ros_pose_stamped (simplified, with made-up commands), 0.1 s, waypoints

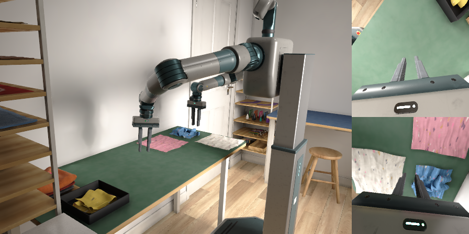R 545 -105 893, 0 -1 -100, 100 1 0, 30. L 448 520 906, 1 8 -100, 59 80 7, 30. Base. Camera -464 1469 1396, 58 -78 -24, -80 -61 2
right_pose: {position: {x: 0.5451, y: -0.1054, z: 0.8934}, orientation: {x: 0.704, y: 0.711, z: -0.001, w: 0.003}}
right_gripper: {position: 0.0302}
left_pose: {position: {x: 0.4481, y: 0.5195, z: 0.9059}, orientation: {x: -0.313, y: -0.949, z: -0.042, w: 0.007}}
left_gripper: {position: 0.0298}
base: {forward: 0.0000, left: 0.0000, turn_left: 0.000}

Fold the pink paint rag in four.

right_pose: {position: {x: 0.5428, y: -0.0694, z: 0.8834}, orientation: {x: 0.704, y: 0.710, z: 0.000, w: 0.002}}
left_pose: {position: {x: 0.4787, y: 0.4298, z: 0.8959}, orientation: {x: -0.430, y: -0.903, z: -0.016, w: 0.003}}
base: {forward: -0.0001, left: -0.0007, turn_left: 0.000}
